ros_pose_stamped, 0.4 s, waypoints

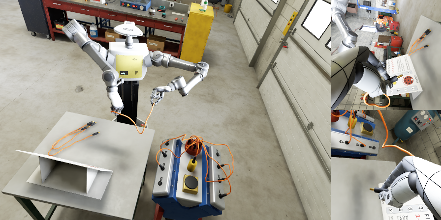R 659 -133 344, -7 -20 -98, 89 43 -16, 0, tips 17 39 133, 18 59 135, 7 49 68, -12 47 60. L 577 127 345, 63 -43 -65, 32 90 -29, 0, tips 17 -41 133, 18 -61 134, 7 -48 68, -11 -46 61. Base. Camera 1559 -137 1200, -70 25 -66, 22 97 14
right_pose: {position: {x: 0.6587, y: -0.1327, z: 0.3442}, orientation: {x: 0.521, y: 0.847, z: -0.107, w: 0.022}}
right_gripper: {position: 0.0000}
right_thumb: {thumb_x: 0.0167, thumb_y: 0.0389, thumb_z: 0.1335}
right_index: {index_x: 0.0178, index_y: 0.0590, index_z: 0.1351}
right_middle: {middle_x: 0.0070, middle_y: 0.0485, middle_z: 0.0681}
right_ring: {ring_x: -0.0116, ring_y: 0.0471, ring_z: 0.0603}
left_pose: {position: {x: 0.5769, y: 0.1270, z: 0.3446}, orientation: {x: 0.095, y: 0.902, z: -0.198, w: 0.372}}
left_gripper: {position: 0.0000}
left_thumb: {thumb_x: 0.0171, thumb_y: -0.0414, thumb_z: 0.1331}
left_index: {index_x: 0.0179, index_y: -0.0606, index_z: 0.1342}
left_middle: {middle_x: 0.0069, middle_y: -0.0483, middle_z: 0.0681}
left_ring: {ring_x: -0.0111, ring_y: -0.0460, ring_z: 0.0610}
base: {forward: 0.0000, left: 0.0000, turn_left: 0.000}

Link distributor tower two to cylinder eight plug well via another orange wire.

right_pose: {position: {x: 0.6591, y: -0.1316, z: 0.3442}, orientation: {x: 0.521, y: 0.846, z: -0.109, w: 0.022}}
right_thumb: {thumb_x: 0.0207, thumb_y: 0.0729, thumb_z: 0.1175}
right_index: {index_x: 0.0246, index_y: 0.0251, index_z: 0.1160}
right_middle: {middle_x: 0.0070, middle_y: 0.0480, middle_z: 0.0683}
right_ring: {ring_x: -0.0111, ring_y: 0.0464, ring_z: 0.0604}
left_pose: {position: {x: 0.5776, y: 0.1282, z: 0.3438}, orientation: {x: 0.095, y: 0.902, z: -0.199, w: 0.372}}
left_thumb: {thumb_x: 0.0161, thumb_y: -0.0694, thumb_z: 0.1201}
left_index: {index_x: 0.0229, index_y: -0.0332, index_z: 0.1202}
left_middle: {middle_x: 0.0068, middle_y: -0.0483, middle_z: 0.0686}
left_ring: {ring_x: -0.0111, ring_y: -0.0456, ring_z: 0.0610}
base: {forward: 0.0092, left: 0.0450, turn_left: -0.027}
